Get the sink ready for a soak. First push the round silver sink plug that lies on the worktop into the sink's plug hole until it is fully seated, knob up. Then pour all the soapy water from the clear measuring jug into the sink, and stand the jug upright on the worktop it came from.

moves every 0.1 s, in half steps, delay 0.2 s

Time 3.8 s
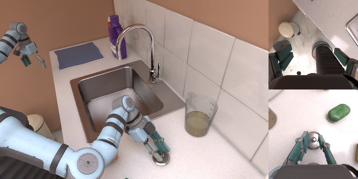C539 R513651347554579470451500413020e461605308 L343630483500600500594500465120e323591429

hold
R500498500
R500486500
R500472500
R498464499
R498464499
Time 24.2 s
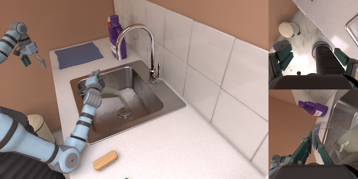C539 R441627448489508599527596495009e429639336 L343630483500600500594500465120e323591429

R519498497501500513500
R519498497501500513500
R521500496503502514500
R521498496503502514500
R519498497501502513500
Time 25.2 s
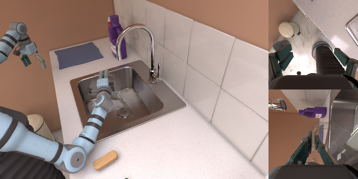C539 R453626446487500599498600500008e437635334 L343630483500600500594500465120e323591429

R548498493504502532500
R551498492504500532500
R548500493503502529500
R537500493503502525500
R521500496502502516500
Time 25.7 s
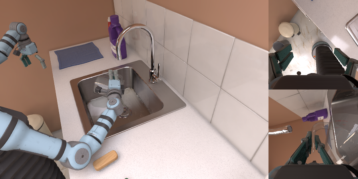C539 R465626445488493599471596503008e442631335 L343630483500600500594500465120e323591429

R512500498
hold
R500498500499500502500
R498498499
hold
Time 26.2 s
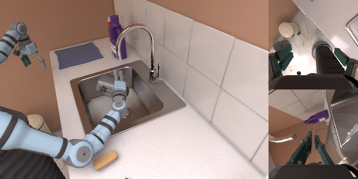C539 R469626444489491599464593504008e443630336 L343630483500600500594500465120e323591429

R498500499502500501500
hold
hold
R500498500
hold
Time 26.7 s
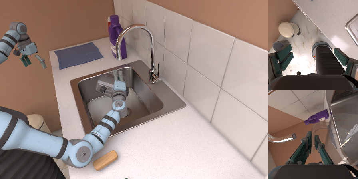C539 R468626444489491599464593505008e443630336 L343630483500600500594500465120e323591429

hold
R487498501499498493500
R471498503498498484500
R452500507496500473500
R437500507494498461500
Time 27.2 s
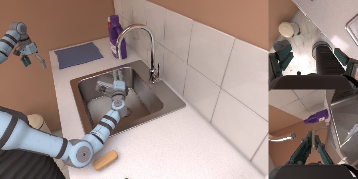C539 R466626445488492599469595504008e442631336 L343630483500600500594500465120e323591429

R430500509494498457500
R432500509494498457500
R430502509494498455500
R432502507494496455500
R432500507494496450500
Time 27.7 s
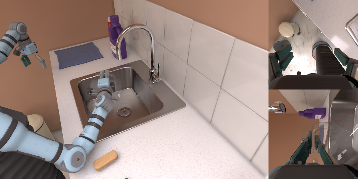C539 R449627447488504599508600497008e434636335 L343630483500600500594500465120e323591429

R432498509493498448500
R436498509494498446500
R441500509492498445500
R448498507492498445500
R457494504491498447500
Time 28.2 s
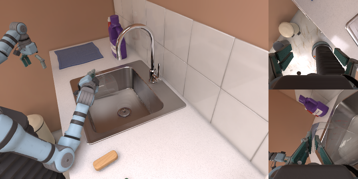C539 R432627450492516598554583491008e419642340 L343630483500600500594500465120e323591429

R472490500492498445500
R487486495494498446500
R513488484494498446500
R540494471492500445500
R566504458493502448500
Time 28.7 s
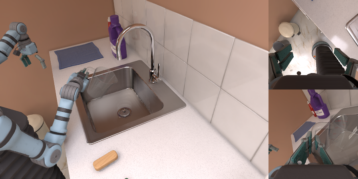C539 R426625449502525597588546486008e408643345 L343630483500600500594500465120e323591429

R584512452493504452500
R595514452494514467500
R602512455495524481500
R607510459496534488500
R605508462497542492500
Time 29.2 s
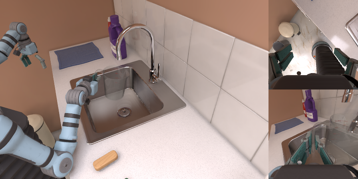C539 R448627437519528594597511477008e426640331 L343630483500600500594500465120e323591429

R607504463498546495500
R607502465498550495500
R608500468497552492500
R611498469497554492500
R612496474496558494500
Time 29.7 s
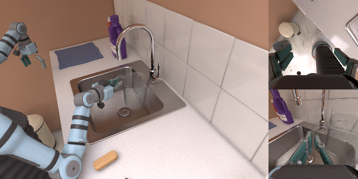C539 R476629427556529578580505441008e433637329 L343630483500600500594500465120e323591429

R611494475496560494500
R610494477494558493500
R608494478494552493500
R605496475496546494500
R606500471497538497500
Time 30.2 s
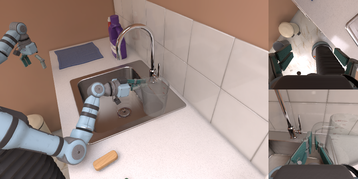C539 R506628421587528541543498410008e435633345 L343630483500600500594500465120e323592429

R604506466499528497500
R604510462498520499500
R601514457500512500500
R595516456501506503500
R587520455
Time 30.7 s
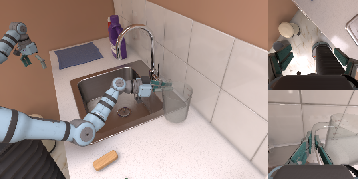C539 R534630413595526519521496402008e445622352 L343630483500600500594500465120e323592429

R580524457501500503500
R554530468
R527530481
R510526491
R503518497
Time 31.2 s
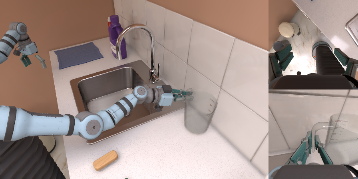C539 R551637404594527519521497402008e452614353 L344630483500600500594500465120e323591429

hold
hold
hold
hold
R500500500
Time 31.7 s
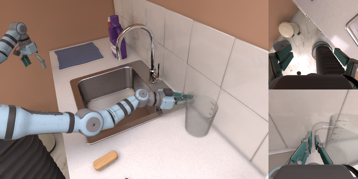C539 R551639404594528519520497402008e452613354 L343630483500600500594500465120e323591429

R501502498
hold
hold
R500502500500500500523
hold
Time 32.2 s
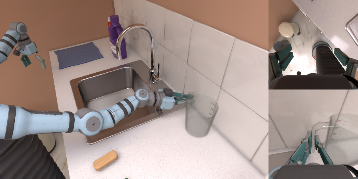C539 R552639404594528519520497402008e452613354 L343630483500600500594500465120e323591429

hold
hold
hold
hold
R494496498
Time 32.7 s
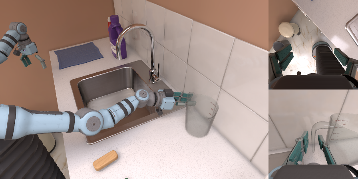C539 R552640404594528519520497402032e452613355 L343630483500600500594500465120e323591429

R484494496
R469488492
R451482489
R439476486
R437470486
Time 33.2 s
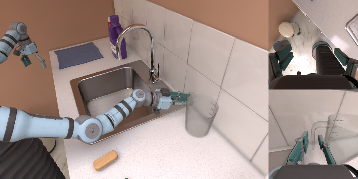C539 R545637402594528519521497402032e450619347 L343630483500600500594500465120e323591429

R449472488
R462480493
R480488496
hold
hold
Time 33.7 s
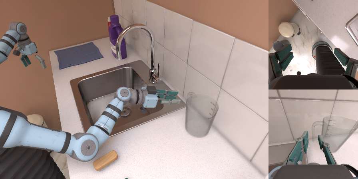C539 R533632400594528519521497402032e448625338 L343630483500600500594500465120e323591429

hold
hold
hold
hold
hold
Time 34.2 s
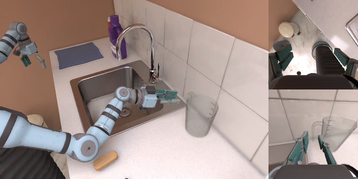C539 R533632400594528519520497402032e448625338 L343630483500600500594500465120e323591429

hold
hold
hold
hold
hold
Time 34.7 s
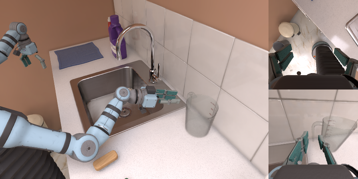C539 R533632400594528519520497402032e448625338 L343630483500600500594500465120e323591429

hold
hold
hold
hold
hold
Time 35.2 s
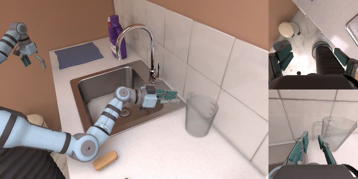C539 R533632400594528519520497402032e448625338 L343630483500600500594500465120e323591429

done
